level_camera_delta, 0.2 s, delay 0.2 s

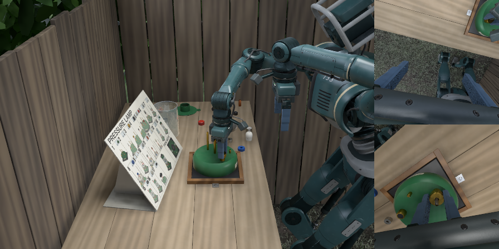R 98 781 1301, 1 100 0, -38 0 -92, 26. L 259 550 1108, 0 100 0, 3 0 100, 110. Base. Camera 881, -2 45 89, 100 4 0

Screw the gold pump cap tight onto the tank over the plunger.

R500501500501587499496 L500500500 B500500500
